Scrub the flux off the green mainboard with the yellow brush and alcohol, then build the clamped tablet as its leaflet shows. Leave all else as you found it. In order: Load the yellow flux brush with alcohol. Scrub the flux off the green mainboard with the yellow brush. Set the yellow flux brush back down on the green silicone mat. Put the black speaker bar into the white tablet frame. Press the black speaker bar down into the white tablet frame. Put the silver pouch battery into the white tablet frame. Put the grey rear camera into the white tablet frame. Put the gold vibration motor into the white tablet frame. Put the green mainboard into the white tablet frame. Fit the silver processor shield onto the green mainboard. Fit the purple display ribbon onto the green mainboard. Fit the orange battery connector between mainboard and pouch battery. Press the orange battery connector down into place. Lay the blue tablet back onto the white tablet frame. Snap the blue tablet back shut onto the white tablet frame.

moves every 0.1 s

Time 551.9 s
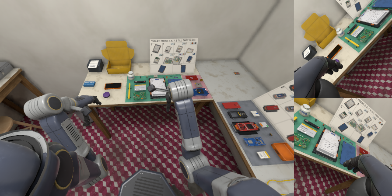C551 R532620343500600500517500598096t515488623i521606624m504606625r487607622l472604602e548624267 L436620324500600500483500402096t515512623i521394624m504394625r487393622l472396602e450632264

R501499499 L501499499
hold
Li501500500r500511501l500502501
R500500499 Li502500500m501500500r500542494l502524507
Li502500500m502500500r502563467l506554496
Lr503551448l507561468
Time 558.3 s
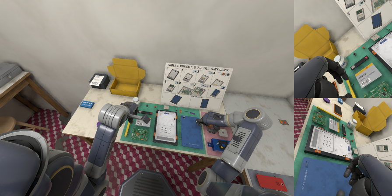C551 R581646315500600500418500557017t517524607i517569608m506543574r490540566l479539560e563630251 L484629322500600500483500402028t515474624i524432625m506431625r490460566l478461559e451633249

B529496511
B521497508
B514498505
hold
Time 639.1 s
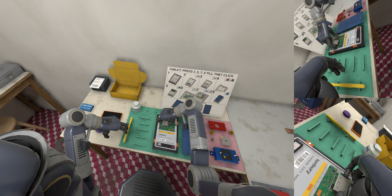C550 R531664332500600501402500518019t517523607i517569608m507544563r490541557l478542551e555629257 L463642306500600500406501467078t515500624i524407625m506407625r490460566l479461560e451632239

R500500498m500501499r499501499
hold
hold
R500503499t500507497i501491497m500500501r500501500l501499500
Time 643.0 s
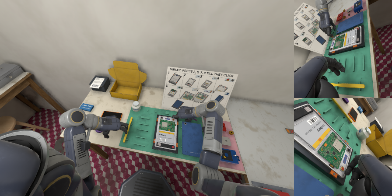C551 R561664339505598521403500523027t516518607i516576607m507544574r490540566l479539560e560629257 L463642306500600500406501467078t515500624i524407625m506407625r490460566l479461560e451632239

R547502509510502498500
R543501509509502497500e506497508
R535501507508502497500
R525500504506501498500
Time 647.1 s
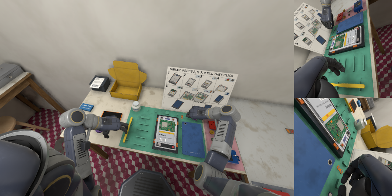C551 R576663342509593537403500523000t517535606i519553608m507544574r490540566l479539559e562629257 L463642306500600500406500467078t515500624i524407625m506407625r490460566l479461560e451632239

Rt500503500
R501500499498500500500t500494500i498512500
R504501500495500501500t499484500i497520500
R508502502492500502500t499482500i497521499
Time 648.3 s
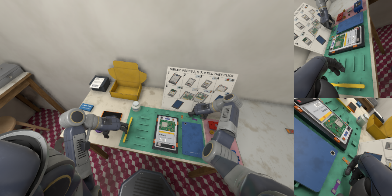C551 R584667343501600505402500522026t516518607i516575607m507544574r490540566l479539559e572619274 L463642306500600500406500467078t515500624i524407625m506407625r490460566l479461560e451632238

hold
hold
hold
R500506499
R500511499
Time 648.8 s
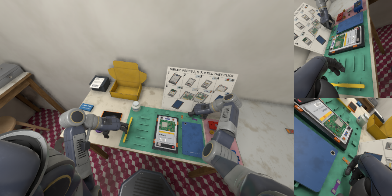C551 R584668343501600505402500522026t516518607i516575607m507544574r490540566l479539559e572619274 L463642306500600500406500467078t515500624i524407625m506407625r490460566l479461560e451632238

R500512499
R500511500
R500509499
R500506499
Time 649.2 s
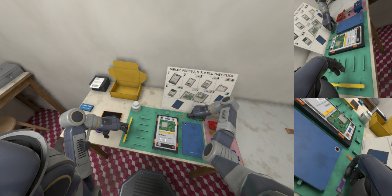C551 R584673343501600505402500522026t516518607i516575607m507544574r490540566l479539559e572619274 L463642306500600500406500467078t515500624i524407625m506407625r490460566l479461560e451632238

hold
hold
hold
R500500499t500505500i500495501
hold
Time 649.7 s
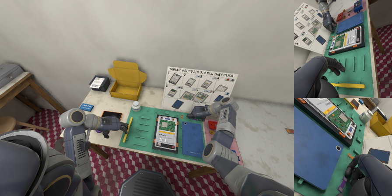C551 R584674343501600505402500522025t516519607i516574607m507544574r490540566l479539559e572619274 L463642306500600500406500467078t515500624i524407625m506407625r490460566l479461560e451632238

hold
Ri501495500
Ri501495500
Rt501502500i501495500
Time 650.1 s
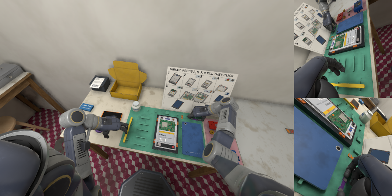C551 R584674343501600505402500522018t516523607i517569608m507544574r490540566l479539559e572619274 L463642306500600500406500467078t515500624i524407625m506407625r490460566l479461560e451632238

Rt500500499i500499500
Rt500503499i500497499m500500498r500500498l500500499
Ri500497498m500500497r500500497l501500497
Rt500504499i500496499m500500497
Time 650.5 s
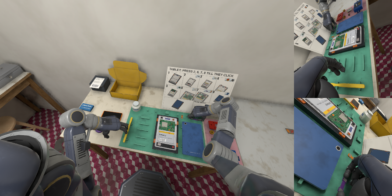C551 R584674343501600505402500522018t517523607i517568608m507544573r490540565l479539559e572619274 L463642306500600500406500467078t515500624i524407625m506407625r490460566l479461560e451632238

Rm500500497r500500497l501500497
Ri501495499m500500497r500500497
Rm500500497l500500498
Rm500500497r500500497l500500498
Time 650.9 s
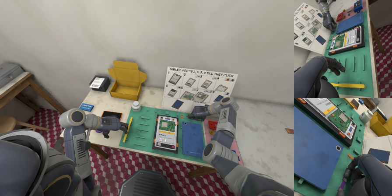C551 R585674343501600505402500522017t517524607i517568608m507544569r490540561l479539555e572619274 L463642306500600500406500467078t515500624i524407625m506407625r490460566l479461560e451632239

R499499499
R499497499m500500497r500501498l500501498
R500495499
R500493500
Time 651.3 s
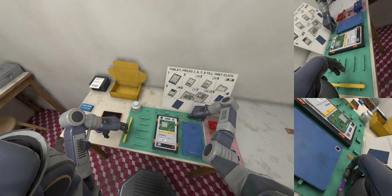C551 R584673343501600505402500522017t517524607i517568608m507544565r490541559l479540553e572619274 L463642306500600500406500467078t515500624i524407625m506407625r490460566l479461560e451632238

R500492500r499501499l500501499
R499492499
R499494499
hold
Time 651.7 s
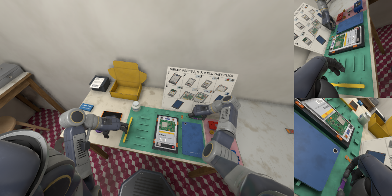C551 R584670343501600505402500522017t517524607i517568608m507544565r490542558l478541552e572619274 L463642306500600500406500467078t515500624i524407625m506407625r490460566l479461560e451632238

hold
hold
R498490498
R495482497
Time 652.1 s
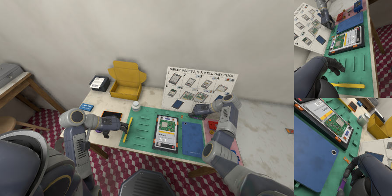C551 R584667343501600505402500522017t517524607i517568608m507544565r490542558l478541552e571619274 L463642306500600500406500467078t515500624i524407625m506407625r490460566l479461560e451632238

R486484495
R476490492500499500500
R465496489
R457500487500498500500
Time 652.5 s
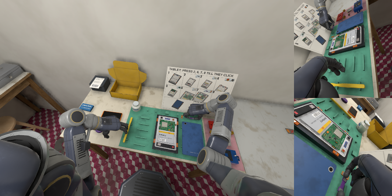C551 R572664340502600505402500521017t517524607i517568608m507544565r490542558l478541552e566623270 L463642306500600500406500467078t515500624i524407625m506407625r490460566l479461560e451632238

R453502485
R453502485500499501500
R457501486500499501500
R462501488
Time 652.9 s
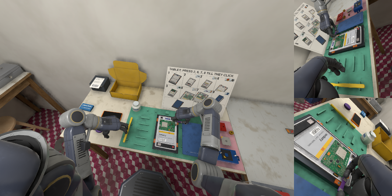C551 R552664334501600505402500519017t517524607i517568608m507544565r490542558l478541552e559628260 L463642306500600500406500467078t515500624i524407625m506407625r490460566l479461560e451632239

R471501491500499500500
R481501494
R490500496
R497500498500499501500
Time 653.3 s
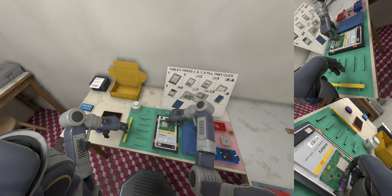C551 R545665331501600505402500518017t517524607i517568608m507544565r490542558l478541552e557630255 L463642306500600500406501467078t515500624i524407625m506407625r490460566l479461560e451632239

hold
hold
R501501499500498500500t501504498i501494497r500501500
R501504499500495500500t501508497i501490496
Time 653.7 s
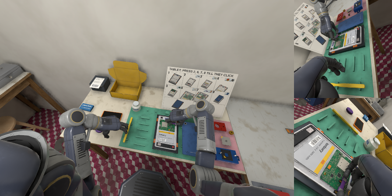C551 R545665331501600505401500515017t517524607i517568608m507544565r490542558l478541552e557629256 L463642306500600500406501467078t515500624i524407625m506407625r490460566l479461560e451632239

R501505500500495500500t501510497i502489495m500501499r500501499
R501504500500496500500t500511496i502488495l500501499
R501503499m500501498r500501498
R500504499
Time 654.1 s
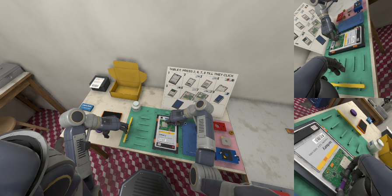C551 R545667332501600505401500510018t517524607i517568608m507545564r490543557l478542551e557629257 L463642306500600500406501467078t515500624i524407625m506407625r490460566l479461560e451632238

R500504499
R500504498
R500504499
hold
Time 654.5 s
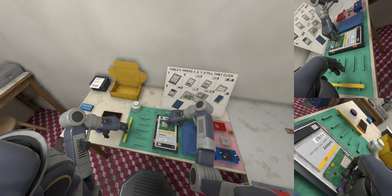C550 R545668332500600505401500510018t517524607i517568608m507545563r490543556l478542551e557629257 L463642306500600500406501467078t515500624i524407625m506407625r490460566l479461560e451632239

R500502499
R500500499
hold
R500500499
hold
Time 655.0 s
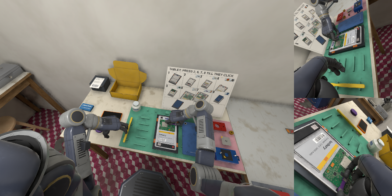C551 R545668332501600505401500510018t517524607i517568608m507545563r490543556l478542551e557629257 L463642306500600500406501467078t515500624i524407625m506407625r490460566l479461560e451632239

hold
Rt500506498i501494498
Rt500500499i500499500
Rt500498500i500501500
Rt500497500i500503500
Rt499496500i499505500
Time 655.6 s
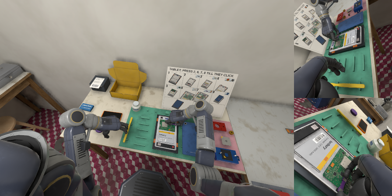C551 R545668332501600505401500510020t517522607i517569608m507545563r490543556l478542551e557629257 L463642306500600500406501467078t515500624i524407625m506407625r490460566l479461560e451632239

Rt499496500i499506500m500499503r500499502l500499501
Rt500498500i499506500m500499506r500500504l500500503
Rr500499505l500499503
Rm500500506r500497505l501498506
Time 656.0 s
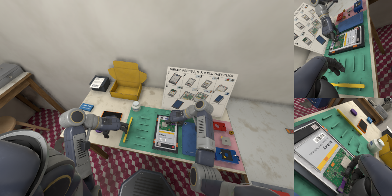C551 R545668332500600505401500510026t516519607i516575608m507544568r490543560l478541553e557629257 L463642306500600500406501467078t515500624i524407625m506407625r490460566l479461560e451632239

Rm499500505r500497504
Rm499499505r500498503l500500503
Rr500500502l500500502
R501495499r500500502
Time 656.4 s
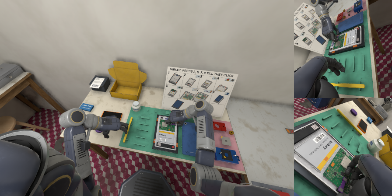C551 R545668332500600505401500510026t517519607i516576608m506543574r490540564l478540558e557629257 L463642306500600500406501467078t515500624i524407625m506407625r490460566l479461560e451632239

R501488500
R504486503i500499500r500501501
R510490508499501500500
R517495514498503500500i500498500
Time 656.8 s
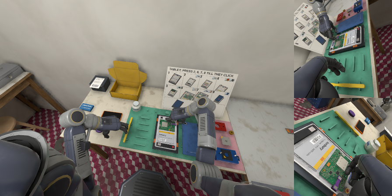C550 R547663333501600505401500511025t517519607i516575608m506543574r490540566l478539559e558628260 L463642306500600500406501467078t515500624i524407625m506407625r490460566l479461560e451632239

R523500520498503500500i500499500
R526502522498503501500
R525502522498504501500
R521502518499503500500
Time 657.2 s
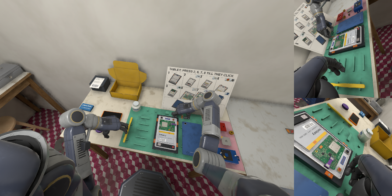C551 R558664343499600501401499516025t517519607i516575608m506543574r490540566l478539559e562623271 L463642306500600500406501467078t515500624i524407625m506407625r490460566l479461560e451632238

R516501512499502499500
R509500507
hold
hold
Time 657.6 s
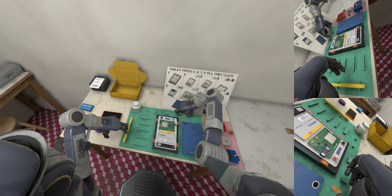C551 R562664347500600499402500518025t517519607i516575608m506543574r490540566l478539559e565620275 L463642306500600500406501467078t515500624i524407625m506407625r490460566l479461560e451632238

hold
hold
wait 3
R500509499t501508499i501491500
R500517499t500505500i500498500
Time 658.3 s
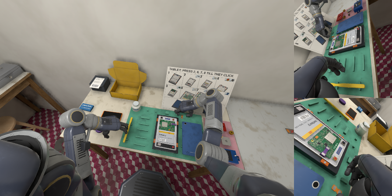C551 R562666347500600500402500518023t517520607i517573608m506543574r490540566l478539559e565620275 L463642306500600500406501467078t515500624i524407625m506407625r490460566l479461560e451632238

R500517498500501501500t500504499i501496499m500500499r500500499l501500499
R500513499t500502500i501495500m501500500r500500501l501500501
R500510499i500495500r500500501
R499507499t500502500i500496500m500500501
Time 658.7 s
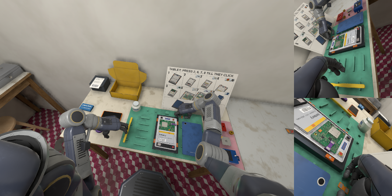C551 R562672347499600500402499519015t517525606i518567608m506543574r490540566l479539559e565620274 L463642306500600500406500467078t515500624i524407625m506407625r490460566l479461560e451632238

R499504499t500503500i500498500
Rt500503500
Rt500500499
Rt501503498i501494498m500501498r500500498l500500498
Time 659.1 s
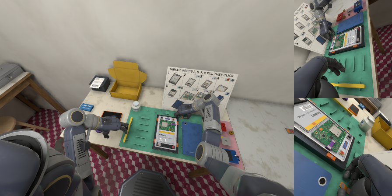C551 R562674347499600500402499519010t517528606i518564608m506543574r490541566l479539560e565620274 L463642306500600500406501467078t515500624i524407625m506407625r490460566l479461560e451632238

Rt501504499m500500497r500500497l500500497
Rt500502500i500496499m500500497r500500497
Rt500502500i500498500m500500497r500500497l500500497
Rt500503501i500497502m500500503r500500502l500499502
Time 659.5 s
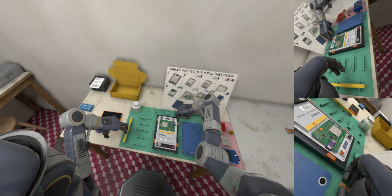C551 R562674347499600500402499519005t518531605i518559606m506543571r490540563l479540557e565620274 L463642306500600500406500467078t515500624i524407625m506407625r490460566l479461560e451632238

hold
Rt500504501i500496501l500500503
Rt500504500i501495500
Rt500499499i500499499
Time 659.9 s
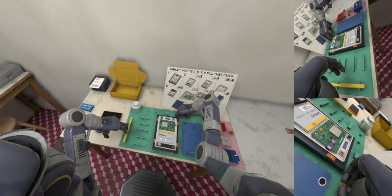C551 R562674347499600500402499519001t518534607i518557608m506543574r490540566l479539559e565620274 L463642306500600500406501467078t515500624i524407625m506407625r490460566l479461560e451632238

Rt500502498i500497498m500501499r500500499l500500499
Rt501503497i501496497m500500497r500500497l501500497
R500499499t501504498m500500497
R500495499m500500497r500500497l501501497
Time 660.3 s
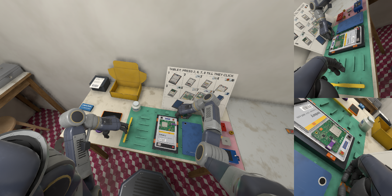C551 R562674347499600500402499519001t518534606i519556608m506543572r490540563l479539557e565620274 L463642306500600500406500467078t515500624i524407625m506407625r490460566l479461560e451632238

R500489499t500504498m500500497r500500497l500500498
R500482499m500500497l500500498e496499502
R498478497m500500497r500500497l500500498
R493481491
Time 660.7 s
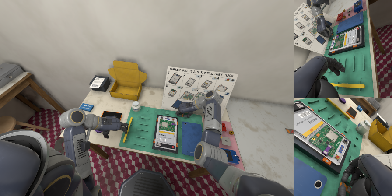C551 R562667346499600500402499519001t518534606i519556608m506543568r490540560l479540555e563620274 L463642306500600500406500467078t515500624i524407625m506407625r490460566l479461560e451632238

R486487484m500500497r500501498l500501498
R478494476500499500500
R472499470
R468501466m500501499r499501499l500501499
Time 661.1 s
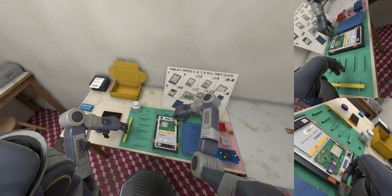C551 R553664337500600500402500518001t518534606i519556608m506543565r490541558l478541553e559626264 L463642306500600500406500467078t515500624i524407625m506407625r490460566l479461560e451632238

R468502464
R470502467
R474501471500499500500
R480501478
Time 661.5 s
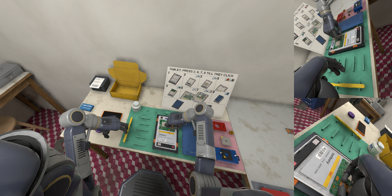C550 R541664324500600500402500518001t518534606i519556608m506544564r490542558l478541552e556631249 L463642306500600500406501467078t515500624i524407625m506407625r490460566l479461560e451632239

R487501485
R494500493
R498500498
R500500499
